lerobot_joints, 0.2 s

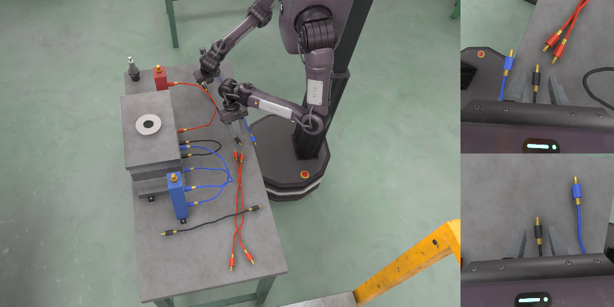R joints 18 10 -49 86 -13 -102 128, 444 -77 61, 14 -40 -91, -94 -34 0, 38. L joints -9 25 -30 109 7 -110 139, 316 232 61, -17 39 -91, 91 41 0, 38. Torso joints 754. Base. Camera 438 1139 1348, -5 -53 -85, -100 8 1
{"right_j1.pos": 17.8, "right_j2.pos": 10.0, "right_j3.pos": -48.9, "right_j4.pos": 86.1, "right_j5.pos": -13.1, "right_j6.pos": -101.9, "right_j7.pos": 127.7, "right_grip.pos": 35, "left_j1.pos": -8.9, "left_j2.pos": 24.8, "left_j3.pos": -29.8, "left_j4.pos": 109.4, "left_j5.pos": 7.3, "left_j6.pos": -109.9, "left_j7.pos": 138.7, "left_grip.pos": 35, "t1.pos": 754.0, "forward.pos": 0.0, "left.pos": 0.0, "turn_left.pos": 0.0}

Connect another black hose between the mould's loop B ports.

{"right_j1.pos": 17.8, "right_j2.pos": 10.0, "right_j3.pos": -49.2, "right_j4.pos": 85.6, "right_j5.pos": -13.0, "right_j6.pos": -101.4, "right_j7.pos": 127.9, "right_grip.pos": 35, "left_j1.pos": -8.7, "left_j2.pos": 24.6, "left_j3.pos": -30.0, "left_j4.pos": 108.7, "left_j5.pos": 7.4, "left_j6.pos": -109.4, "left_j7.pos": 138.8, "left_grip.pos": 35, "t1.pos": 753.9, "forward.pos": 0.0, "left.pos": 0.1, "turn_left.pos": 0.0}
